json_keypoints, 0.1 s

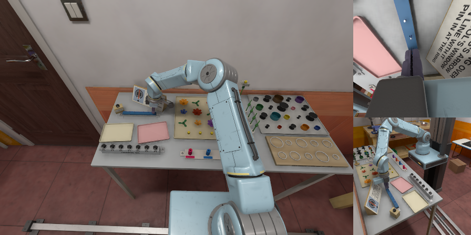R 595 328 44, 0 17 -99, 100 -1 0, 2. Base. Camera 16 186 698, 63 1 -77, 2 -100 0
{"arm": {"points": [595.3, 307.8, 162.4, 584.3, 328.4, 44.2, 606.2, 328.1, 44.2]}, "base": [0.0, 0.0, 0.000]}

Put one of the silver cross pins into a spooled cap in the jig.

{"arm": {"points": [594.3, 307.8, 177.5, 584.7, 328.4, 59.2, 604.7, 328.2, 59.3]}, "base": [0.0, 0.1, 0.000]}
